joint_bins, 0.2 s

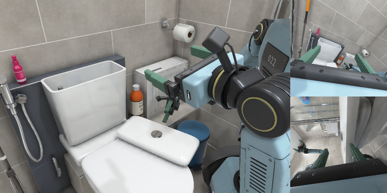R joints 7 32 -9 60 -56 82 -31, 398 -267 72, 28 96 -8, 12 -12 -99, 67. L joints 33 25 17 134 -97 83 8, 403 201 544, 59 -80 -7, -77 -59 23, 110. Torso joints 58. Camera 427 610 710, 8 -85 -52, -100 -9 0

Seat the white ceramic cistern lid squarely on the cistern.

141 115 124 86 133 140 117 156 128 128 128 128 128 128 128 255 128
